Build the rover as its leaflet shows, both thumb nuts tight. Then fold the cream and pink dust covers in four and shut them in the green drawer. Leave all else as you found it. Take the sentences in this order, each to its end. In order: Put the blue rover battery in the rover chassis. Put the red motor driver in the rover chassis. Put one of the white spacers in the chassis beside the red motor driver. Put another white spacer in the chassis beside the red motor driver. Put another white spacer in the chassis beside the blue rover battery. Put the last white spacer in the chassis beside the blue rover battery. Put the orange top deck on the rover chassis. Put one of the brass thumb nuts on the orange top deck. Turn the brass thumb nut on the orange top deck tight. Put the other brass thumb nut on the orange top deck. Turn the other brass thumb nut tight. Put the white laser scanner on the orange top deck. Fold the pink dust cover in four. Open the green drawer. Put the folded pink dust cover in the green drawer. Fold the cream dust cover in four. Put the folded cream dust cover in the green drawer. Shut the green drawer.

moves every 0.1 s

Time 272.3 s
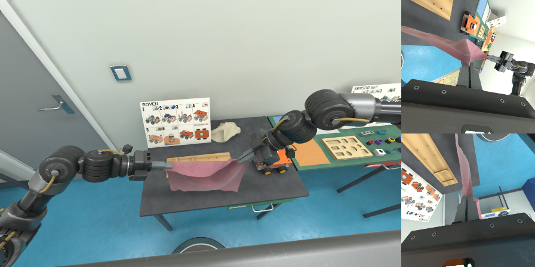C550 R533620321443582497505500400002e630548306 L471620316586546523545411512002e373614261 E495550

hold
hold
hold
hold
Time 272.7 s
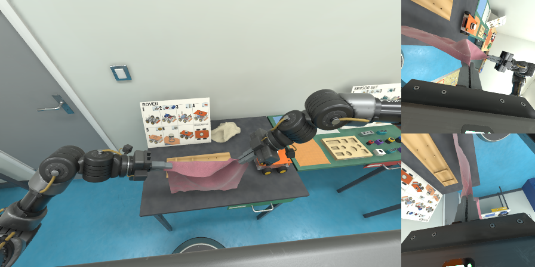C550 R533620321443582497505500400002e630548306 L471620316586546523545411512002e373614261 E495550

hold
hold
hold
hold
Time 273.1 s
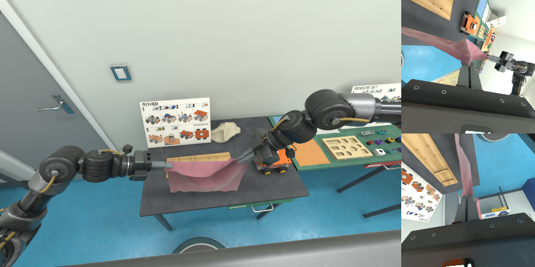C550 R533620321443582497505500400002e630548306 L471620316586546523545411512002e373614261 E495550

hold
hold
hold
hold
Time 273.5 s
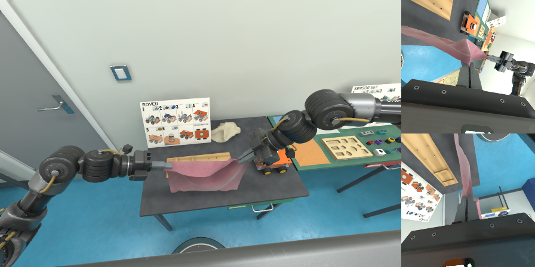C550 R533620321443582497505500400002e630548306 L471620316586546523545411512002e373614261 E495550

hold
hold
hold
R501500497 L500501497
R501501494 L500501494
